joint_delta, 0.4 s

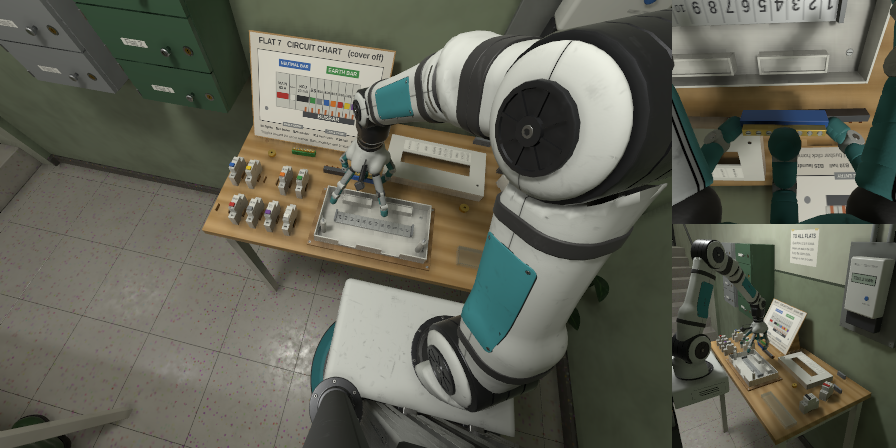R joints -30 16 118 -2 44 -3, 460 227 121, 3 0 -100, 83 56 2, 108, tips 0 -118 127, 103 -33 136, 29 38 147, 13 -17 93, -44 -16 147. Torso joints 685. Base. Camera 2 202 760, 43 10 -90, 23 -97 0

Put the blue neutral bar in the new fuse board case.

R470530545502424510485t500500500i500500500m484486495r500500500l517511495 B500500500
